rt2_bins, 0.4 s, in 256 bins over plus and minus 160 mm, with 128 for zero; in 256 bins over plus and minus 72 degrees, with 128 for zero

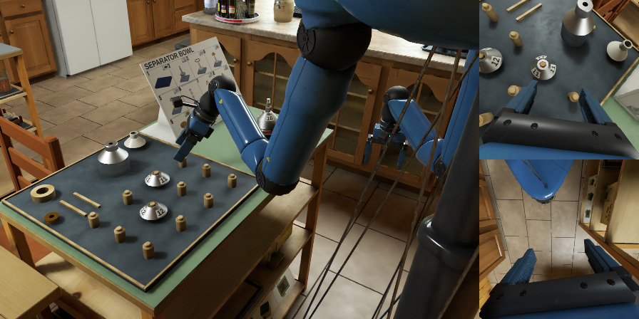R 360 -302 879, -2 1 -100, 75 66 -1, 94. L 561 324 977, 22 51 -83, 91 -40 0, 82. Base. Camera -429 647 1579, 75 -40 -53, -45 -89 2

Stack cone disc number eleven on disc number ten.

0 128 128 128 128 128 128 0 119 185 115 127 128 146 34 128 128 128
